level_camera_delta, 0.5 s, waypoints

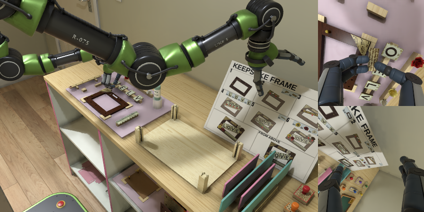R 383 442 757, 69 71 16, 69 -71 16, 126, tips 0 -75 146, 12 74 147, -12 74 147. L -218 725 1141, 0 100 0, 52 0 85, 10, tips 0 15 129, 12 -12 131, -12 -12 131. Base. Camera 769, 0 60 80, 100 -1 0

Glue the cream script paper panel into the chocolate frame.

R500500500i500500500m500500500 L512510443499533500490t500496498i500503498m500503498 B500499500
